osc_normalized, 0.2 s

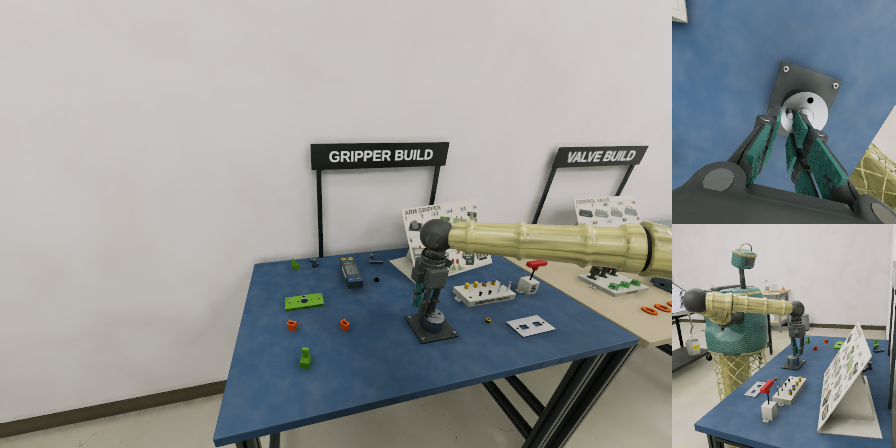R 662 -286 74, 0 0 -100, -98 -18 0, 18. Base. Camera 143 -4 560, 92 -3 -39, -3 -100 0

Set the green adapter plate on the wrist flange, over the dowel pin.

[0.003, 0.020, 0.076, 0.000, 0.000, 0.000, 0.68, 0.000, 0.000, 0.000]
